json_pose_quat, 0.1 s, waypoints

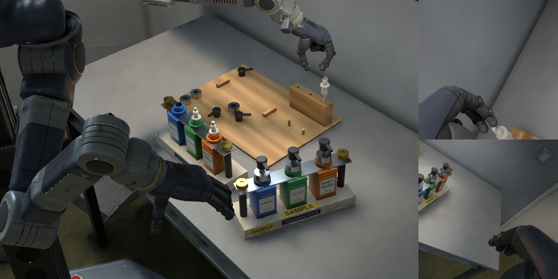R 271 -521 384, 0 0 -100, 98 20 0, 96, tips 15 -12 123, 21 106 124, 4 106 125, -13 107 122, -28 104 102. L 700 108 208, 0 -1 -100, -99 14 -1, 24, tips 15 -27 124, 24 -66 125, 6 -67 125, -10 -40 66, -21 -39 60. Base. Camera 212 -1287 1160, 10 77 -63, 98 -19 -7
{"right": {"position": [0.271, -0.521, 0.384], "rotation": [0.002, -0.634, -0.774, -0.001], "gripper": 0.096, "thumb": [0.015, -0.012, 0.123], "index": [0.021, 0.106, 0.124], "middle": [0.004, 0.106, 0.125], "ring": [-0.013, 0.107, 0.122], "little": [-0.028, 0.104, 0.102]}, "left": {"position": [0.700, 0.108, 0.208], "rotation": [0.004, 0.655, -0.756, 0.007], "gripper": 0.024, "thumb": [0.015, -0.027, 0.124], "index": [0.024, -0.066, 0.125], "middle": [0.006, -0.067, 0.125], "ring": [-0.010, -0.040, 0.066], "little": [-0.021, -0.039, 0.060]}, "base": [0.000, 0.000, 0.000]}

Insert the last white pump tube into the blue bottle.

{"right": {"rotation": [-0.001, -0.639, -0.769, -0.001]}, "left": {"position": [0.731, 0.114, 0.192], "rotation": [-0.001, 0.693, -0.721, 0.001], "thumb": [0.016, -0.028, 0.124], "index": [0.024, -0.067, 0.125], "ring": [-0.010, -0.039, 0.064]}, "base": [0.000, -0.001, 0.001]}
